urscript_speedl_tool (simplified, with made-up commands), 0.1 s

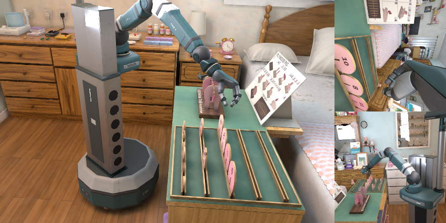R 267 494 972, -1 68 -73, 100 0 -1, 9, tips 15 35 124, 21 59 125, 4 59 126. Base. Camera 706, 2 49 87, 100 -3 0

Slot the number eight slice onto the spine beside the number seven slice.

speedl(in_tool([0.000, 0.000, 0.000, 0.00, 0.00, 0.00]), a=5)
rq_move(233)
set_thumb([0.000, 0.000, 0.000])
set_index([0.000, 0.000, 0.000])
set_middle([0.000, 0.000, 0.000])
set_base([0.072, 0.000, -0.11])
